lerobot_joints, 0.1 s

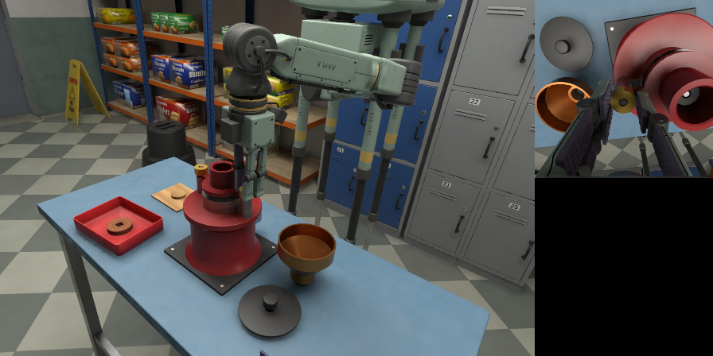R joints -60 102 79 84 79 101 163, 761 163 197, 0 0 -100, -17 -99 0, 26. Torso joints 606. Camera 1177 531 512, -70 -54 -47, -63 78 5
{"j1.pos": -60.2, "j2.pos": 101.9, "j3.pos": 79.4, "j4.pos": 84.4, "j5.pos": 79.1, "j6.pos": 101.5, "j7.pos": 163.3, "grip.pos": 21, "t1.pos": 606.2}

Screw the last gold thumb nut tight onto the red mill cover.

{"j1.pos": -60.4, "j2.pos": 103.1, "j3.pos": 80.7, "j4.pos": 84.4, "j5.pos": 77.9, "j6.pos": 100.3, "j7.pos": 139.1, "grip.pos": 34, "t1.pos": 606.3}
